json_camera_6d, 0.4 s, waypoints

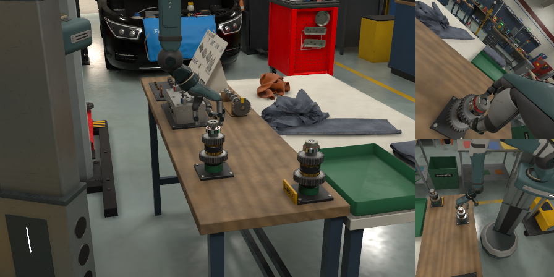R 4 -51 1589, 1 93 36, 100 -5 8, 36, tips 15 12 124, 14 82 125, 6 43 74. Base. Camera 698, -2 -93 -36
{"arm": {"position": [0.004, -0.051, 1.589], "rotation": [-0.094, -0.358, 0.929, 0.995, -0.047, 0.083], "gripper": 0.036, "thumb": [0.015, 0.012, 0.124], "index": [0.014, 0.082, 0.125], "middle": [0.006, 0.043, 0.074]}, "base": [0.000, 0.000, 0.000]}

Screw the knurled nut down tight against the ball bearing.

{"arm": {"position": [-0.022, -0.044, 1.572], "rotation": [-0.059, -0.360, 0.931, 0.998, -0.037, 0.049], "gripper": 0.035, "thumb": [0.015, 0.012, 0.124], "index": [0.015, 0.080, 0.125], "middle": [0.006, 0.043, 0.074]}, "base": [0.000, 0.000, 0.000]}
